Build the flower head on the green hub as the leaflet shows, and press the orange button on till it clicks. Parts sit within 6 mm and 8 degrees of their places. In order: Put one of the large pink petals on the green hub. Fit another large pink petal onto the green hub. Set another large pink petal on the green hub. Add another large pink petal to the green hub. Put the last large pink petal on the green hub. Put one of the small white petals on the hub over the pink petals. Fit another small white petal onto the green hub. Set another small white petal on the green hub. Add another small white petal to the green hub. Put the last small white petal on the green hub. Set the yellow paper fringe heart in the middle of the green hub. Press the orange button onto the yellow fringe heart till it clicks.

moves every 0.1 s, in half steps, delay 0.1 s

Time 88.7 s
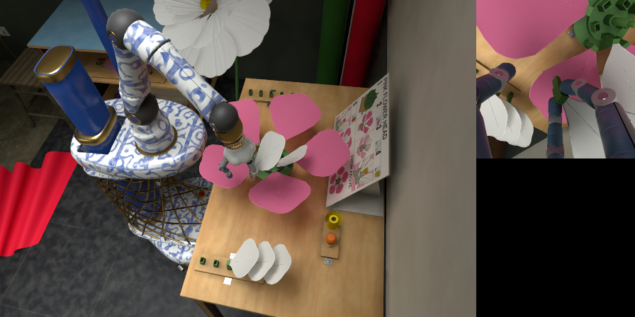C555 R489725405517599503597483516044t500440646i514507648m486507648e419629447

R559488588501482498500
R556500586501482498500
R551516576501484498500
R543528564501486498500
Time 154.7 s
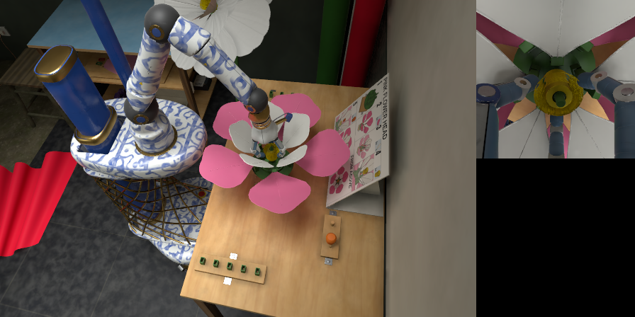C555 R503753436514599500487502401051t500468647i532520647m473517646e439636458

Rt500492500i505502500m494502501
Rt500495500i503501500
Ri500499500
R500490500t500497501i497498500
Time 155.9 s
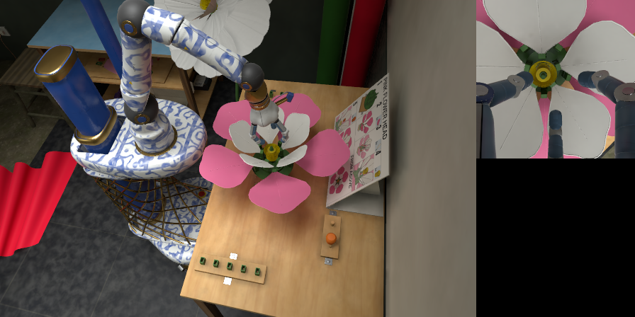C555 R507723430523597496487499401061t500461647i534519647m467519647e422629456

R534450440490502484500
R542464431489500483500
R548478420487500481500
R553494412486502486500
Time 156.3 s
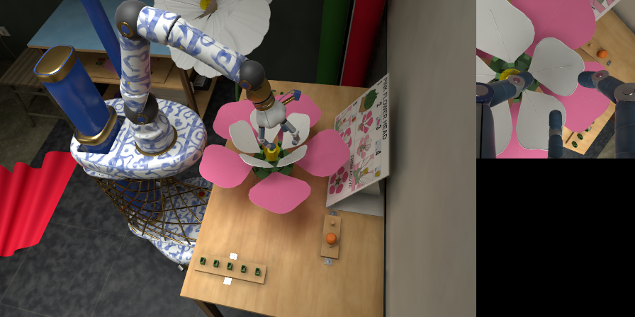C555 R516715415535593488486493401061t500461647i534519647m467519647e425630454

R555506410488502490500
R556518408491502492500
R555526410491502495500
R555538413
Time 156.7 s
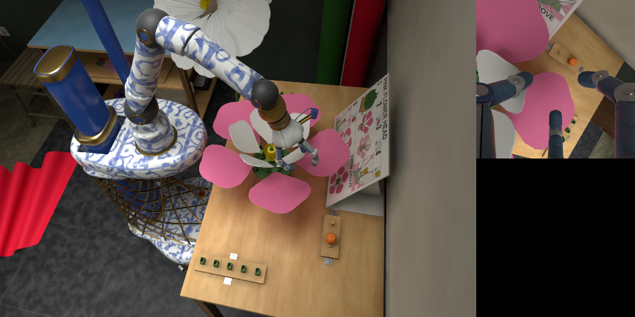C555 R528718395540590481483487402061t500461647i534519647m467519647e439636449

R552548416494500500500
R548558420496500505500
R545568428501500508500
R541582438504500511500
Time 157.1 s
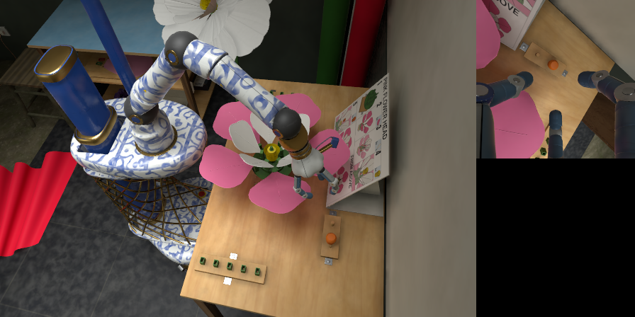C555 R539730377536591480484485403061t500461647i534519647m467519647e456650438

R535592446505500512500
R528598458507500514500
R521604468507500514500
R515606476505500509500
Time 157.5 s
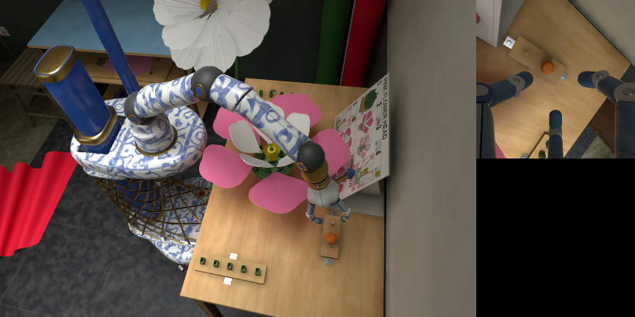C555 R545750367526595484485488402061t500461647i534519647m467519647e468670427

R510604485503500505500
R505590491502500504500
R503570497
R501542498
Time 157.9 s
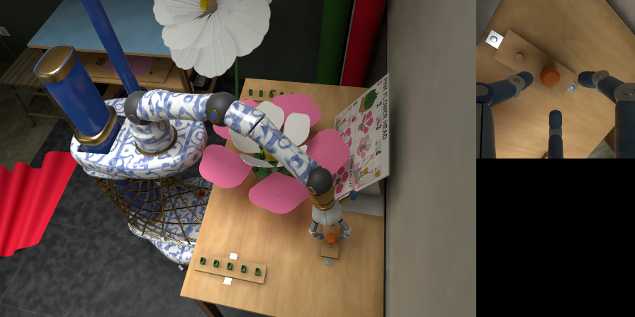C555 R547770365522597486486489402061t500461647i534519647m467519647e472685422

hold
hold
hold
hold
R500508500t500503500i497498500m503498500
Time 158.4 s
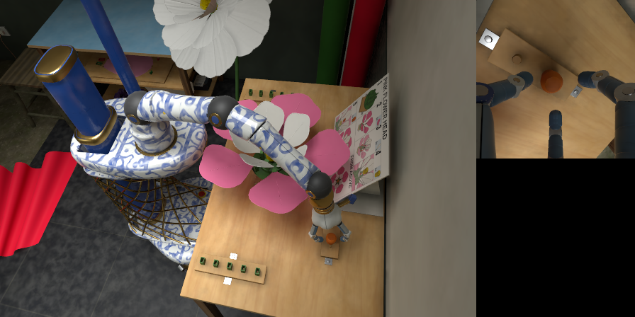C555 R547772365522597486486489402061t500461647i534519647m467519647e473686422

R500518500500502500500t500505500i495497500m505497500
R500526500t500505500
R503530500t500505500i495498500m505498500
R503526500t500505500i495498500m505498500
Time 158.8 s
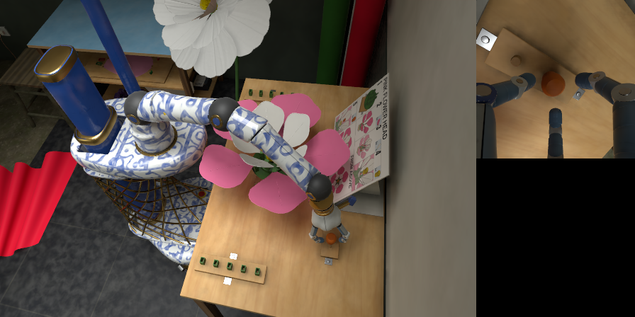C555 R547776365522597486485489402051t500466647i529517647m471516647e473689421

R500520500t500505500i496497500m505497500
Rt500505500i496497500m504497500
R500502500t500505500i496497500m504497500
R500500500t500505500i495498500m505497500
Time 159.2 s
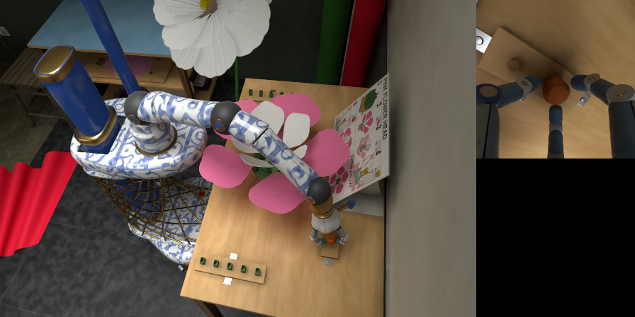C555 R547780365522597486485489402039t500472647i524514647m477513647e474691421

Rt500505500i495498500m505497500
Rt500505500i495497500m505497500
Rt500505500i499500500m501500500
Rt500503499i495497498m505497498
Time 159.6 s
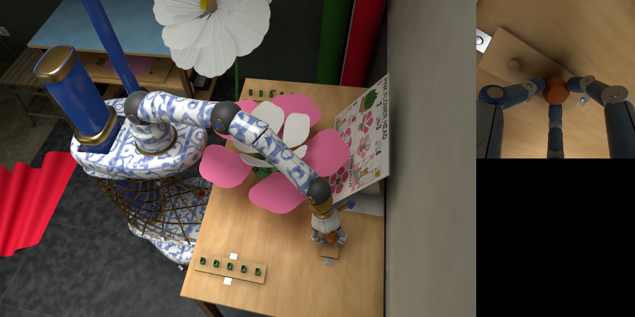C555 R547780365522597486485489402030t500477647i521512647m480511647e474690421

Rt500507496i489493494m512494494
Rt500511494i483489491m518490490
Rt500512494i483490491m517490491
hold
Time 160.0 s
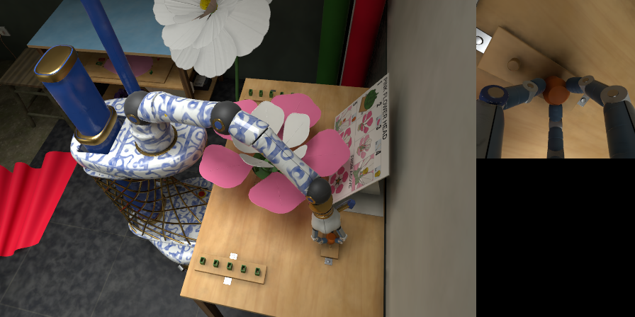C555 R547780365522597486485489402027t500478646i520511646m482510646e474691421

R500496500
R500484500
R500468500
R500448500
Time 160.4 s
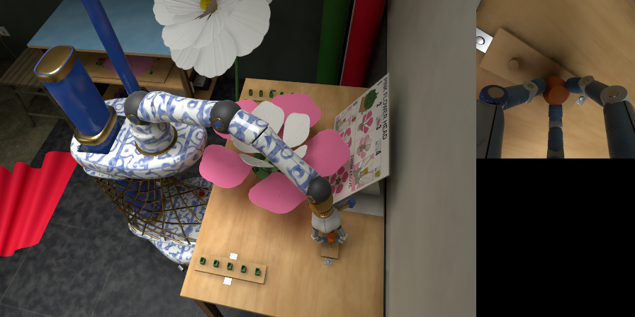C555 R547776365522596486485489402027t500478646i520511646m482510646e473688421

R499434502
R496412505
R494398508
R490392515
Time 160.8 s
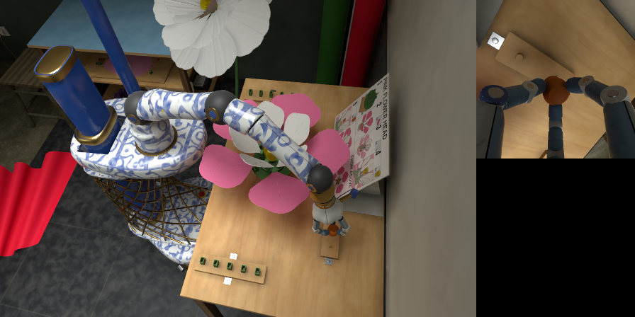C555 R546758366522596486485489402027t500478646i520511646m482510646e470678423

R485392524
R479396535
R474400541
R469408552
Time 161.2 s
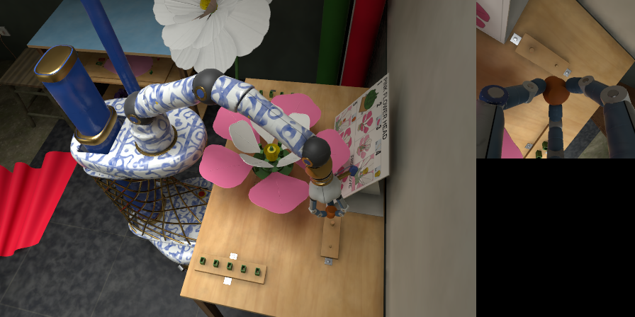C555 R542736373523596486485489402027t500478646i520511646m482510646e464662431

R463418563
R455428572
R450438578
R448450584
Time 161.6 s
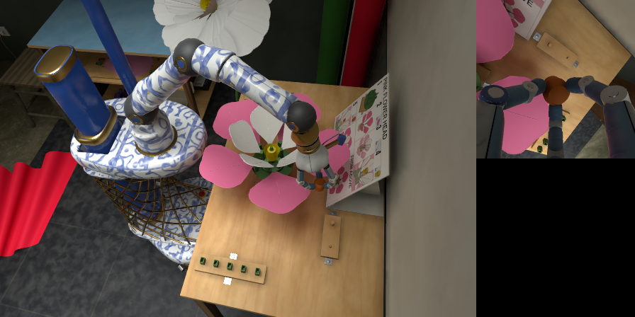C555 R533720388523596486485489402027t500478646i520511646m482510646e453646443

R447460588
R444470592i483492492
R443478593
R442490595502500501500
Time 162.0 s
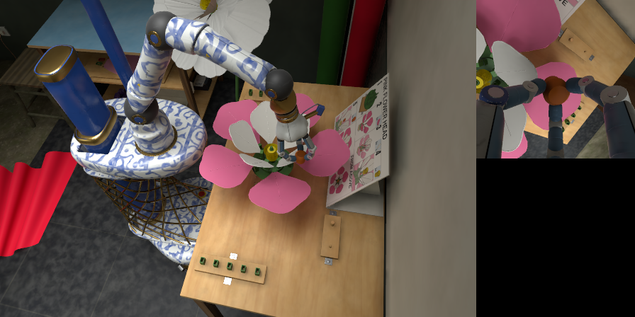C555 R520713408523596486485489402027t500479646i519511646m482510646e436634453

R443500593
R449512585
R456526575
R463542563
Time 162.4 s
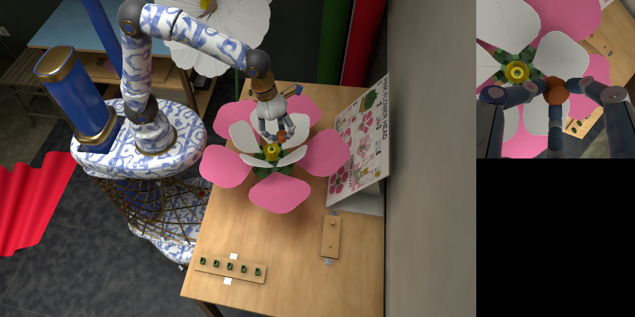C555 R509715426523596486485489402027t500479646i519512646m482510646e421629457

R470554551502500501500t500509496i486493493m513493493
R478568539t500507497i488494495m511494495
R483576527t500508497i487494494m512494495
R490570515t500510496i486493493m514493493
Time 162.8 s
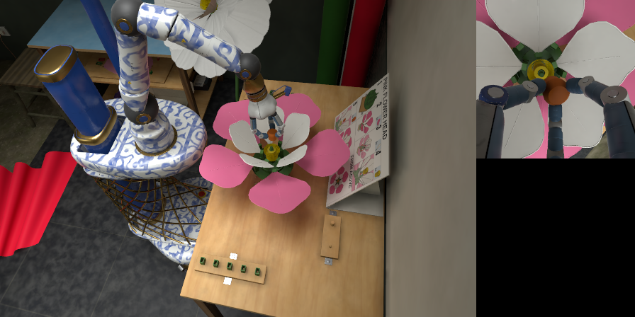C555 R504729435522597486485489402028t500478646i519512646m481510646e421629458

R495554506t500511495i484492492m516492492
R497530500t500512495i484491492m516491492
hold
R500500500
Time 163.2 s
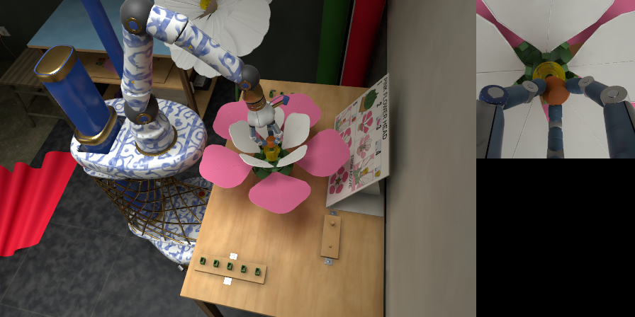C555 R503737435522597486485489402027t500479646i519512646m481510646e425630459

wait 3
R500502500
R499506502497500500500
R500508503494500498500
R500506503494500498500
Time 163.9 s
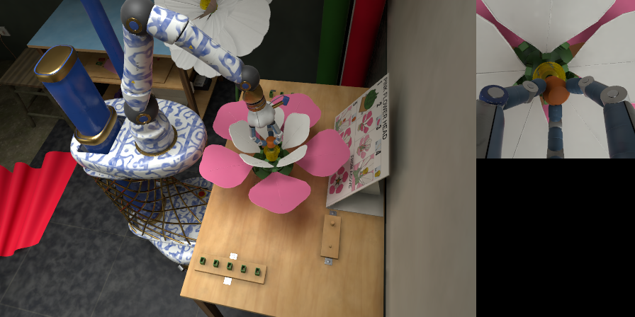C555 R503738436522596485485488402027t500479646i519512646m481510646e425630460

R499506502496500499500
R498508499
R500508500
R500506500
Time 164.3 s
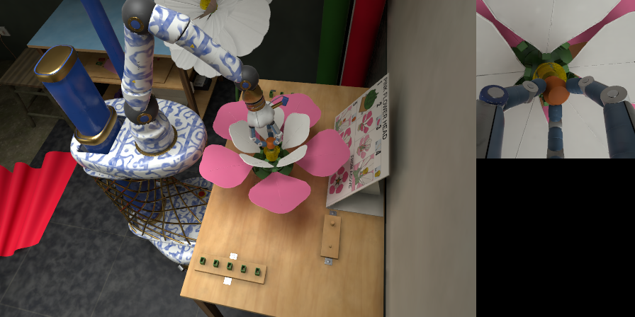C555 R503740436523596482485485402027t500479646i519512646m481510646e426630461

R500508500
R500510500
R500498500
hold
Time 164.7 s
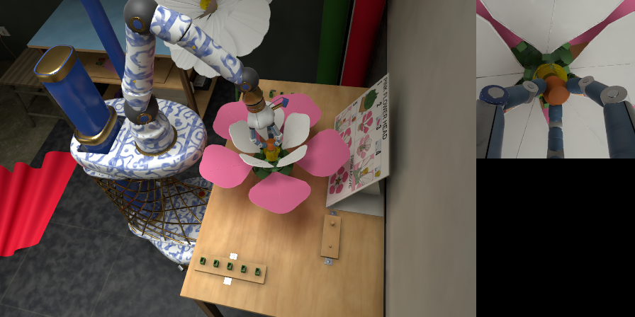C555 R503741436523596482485485402027t500479646i519512646m481511646e427631461

R499494502
Rt500511496m517492492
hold
hold
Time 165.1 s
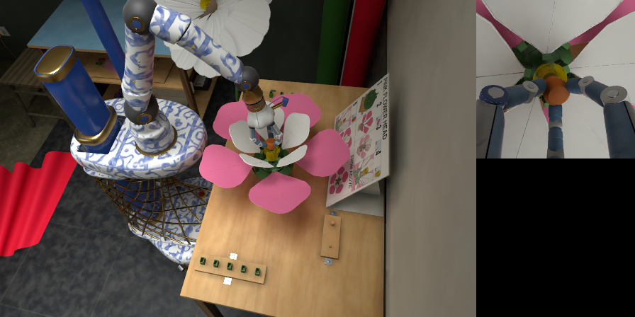C555 R503740436523596482485485402027t500479646i519512646m482511646e426630461

R503502500
R504504498
R502502501
R499502504
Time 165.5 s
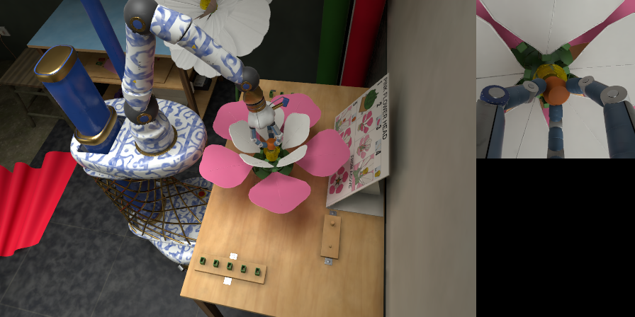C555 R503740436523596482485485402027t500479646i519512646m482511646e427631461

R499502504
R496502505
R494502500
R494502498
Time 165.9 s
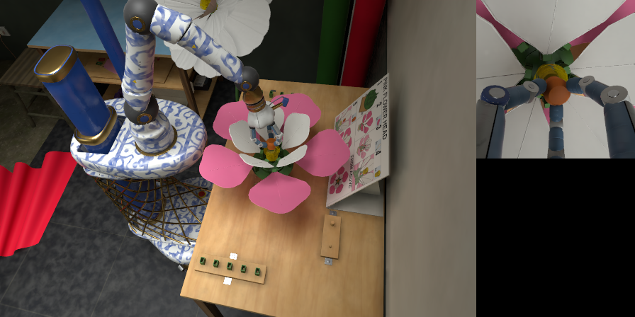C555 R503741436523596482485485402027t500479646i520512646m482512646e426630461

R495502496
R498502496i482492492m515490492
R501500496
R503500497
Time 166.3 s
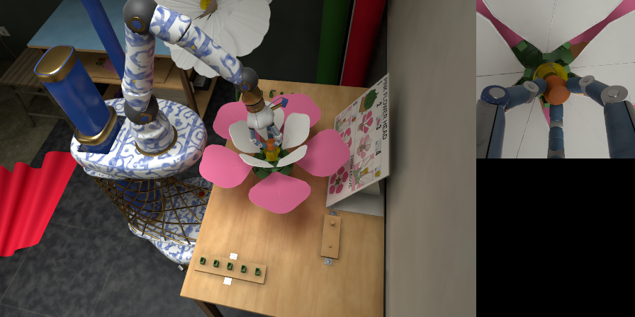C555 R503741436523596482485485402027t500479646i520512646m482511646e427630461

R504500501
hold
R500500503t500507497i488494495m511495495
R497500503
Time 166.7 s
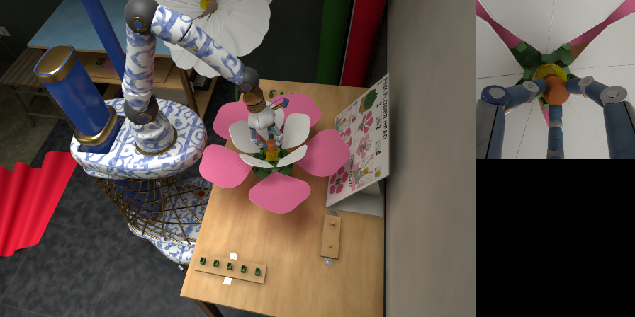C555 R503741436523596482485485402027t500479646i519512646m481510646e427631461

Rm512494495
hold
hold
R498502499
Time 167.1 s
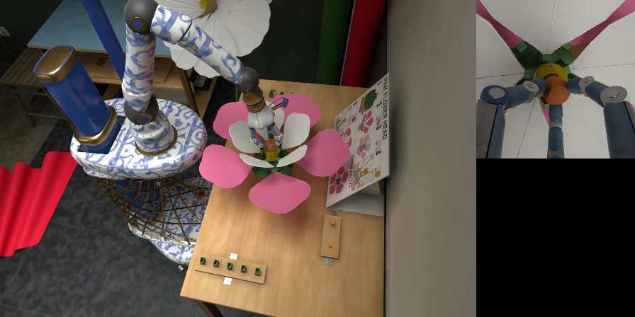C555 R503741436523596482485485402028t500479646i519512646m481511646e427631461

R500504497t500508496i487493494m513493494
R501506498
R500508500i486492493
R498508499
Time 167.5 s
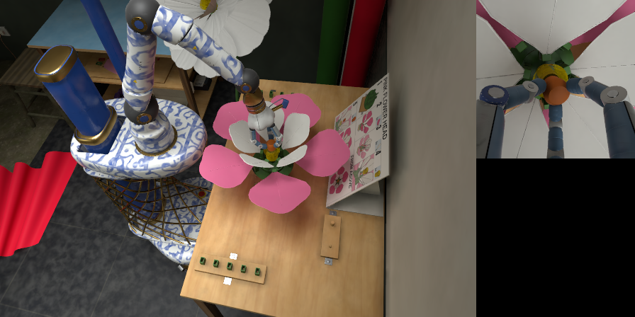C555 R503742436523596482485485402028t500479646i519512646m481511646e428631461

R500508500
R500506500
R500506500
Rt500510496i484491492m516492492
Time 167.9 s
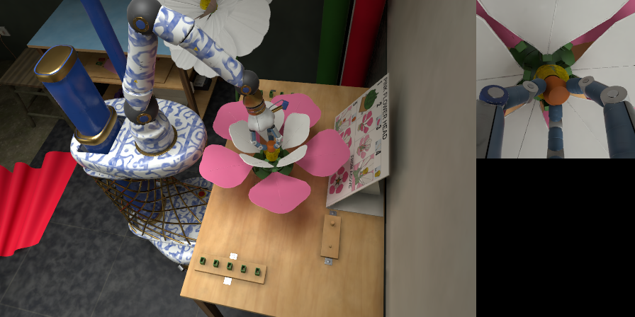C555 R503743436523596482485485402027t500479646i519512646m482511646e429631461

R500500500t500511496i483491492m517492492
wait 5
R500502500t500513494i480489489m520490490
R500506500t500521489i471483481m528484482
R500508500t500523488i470483479m530483480
R500510500t500522488i469482479
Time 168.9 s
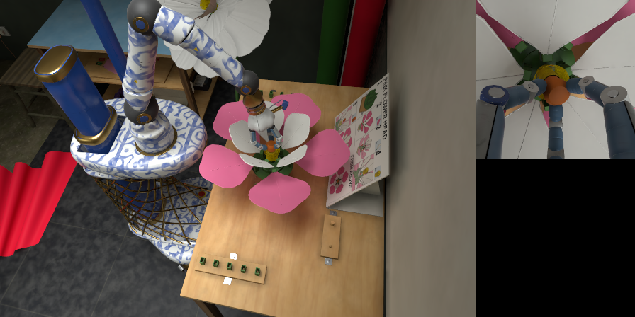C555 R503744436523596482485485402026t500480645i519512646m482511646e429631461

R500514500
R500516500i470483480
R500516500
R500518500
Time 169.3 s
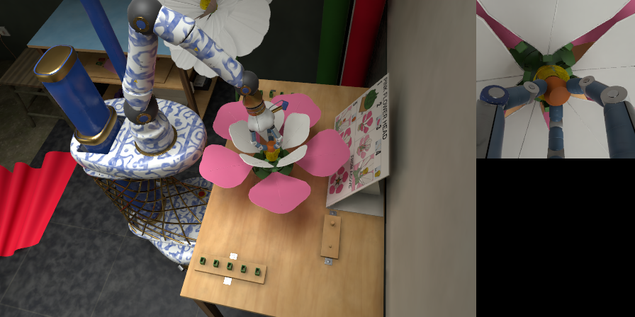C555 R503744436523596482485485402026t500480645i519512646m482511646e429631462

R500518500500500503500
hold
hold
R500512497
R500506497
